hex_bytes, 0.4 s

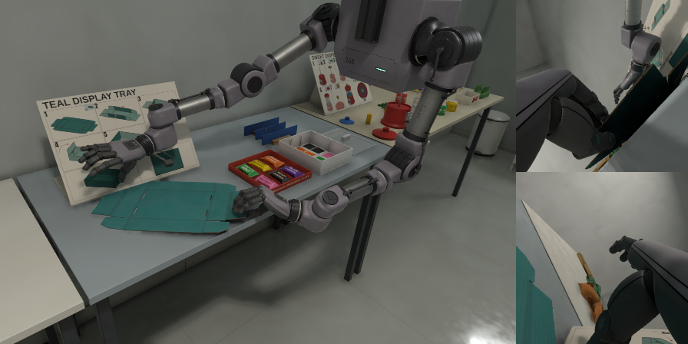R -399 536 871, -67 65 -36, -17 -61 -78, 96, tips 15 -37 107, 29 132 104, 5 133 105, -19 133 102, -45 125 82. L -20 586 832, -90 41 -15, 43 88 -19, 9, tips 15 -33 125, 21 -56 126, 5 -59 125, -11 -54 122, -30 -54 110. Base. Camera 1378, 3 49 87, 100 -6 0

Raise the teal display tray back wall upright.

7E77F77F17C57D87E800080080080080080080080080080080080080080080080081381E815800800800FF07FE8027F87FE82080180084E801800800800800800800800800800
